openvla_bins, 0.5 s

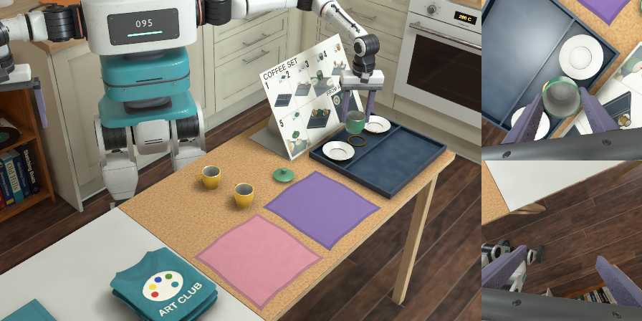R -592 -92 1530, -1 80 61, -96 16 -22, 128. L 375 -138 1889, -1 80 60, -100 1 -3, 63. Base. Camera 1931, 1 -80 -61

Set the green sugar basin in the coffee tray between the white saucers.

128 128 128 128 128 128 255 143 134 149 128 128 128 106 128 128 128
